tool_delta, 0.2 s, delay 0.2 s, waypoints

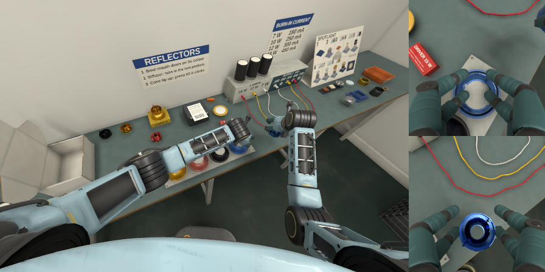R 335 551 440, 12 84 53, 98 0 -22, 49, tips 19 -32 131, 19 33 131, -19 34 131, -19 -33 131. L 176 590 408, 29 85 45, 84 0 -54, 23, tips 19 20 131, 19 -20 131, -19 -19 131, -19 19 131. Base. Camera 1456, 0 82 58, 100 0 0

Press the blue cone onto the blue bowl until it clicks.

R501500501500500500501t500500499i500500500m500480496r500519496 L496498504502500497501t500500499i500499499m500497502r500504502 B500500500
